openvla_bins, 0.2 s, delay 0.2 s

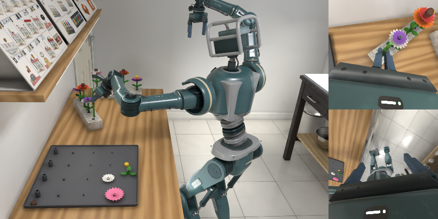R 191 -441 1827, -4 89 45, 75 -27 60, 110. L -385 -54 1705, -65 53 54, 37 -40 84, 8. Base. Camera 899, 4 -89 -45

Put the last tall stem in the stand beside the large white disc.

128 128 128 128 128 128 255 128 134 131 128 128 128 0 128 128 128
